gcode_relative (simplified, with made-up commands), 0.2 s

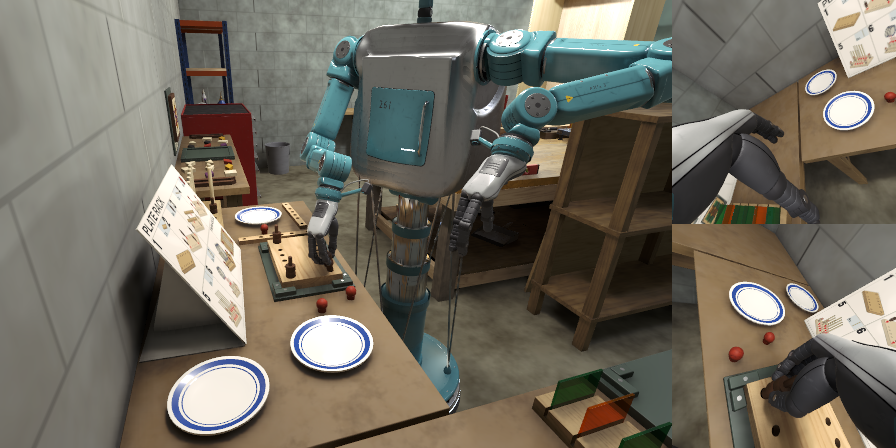R 408 25 73, -15 8 -99, 97 18 -13, 13, tips 14 32 124, 24 59 125, 6 62 125. L 401 369 243, 0 0 -100, -100 0 0, 96, tips 15 12 123, 21 -106 124, 4 -106 125. Base. Camera 1000 613 516, -67 -63 -39, -69 72 1

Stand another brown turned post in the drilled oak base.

T1 G91 G1 X-3.0 Y1.7 Z-0.2 A-1.4 B-4.0 C0.1 S0.0
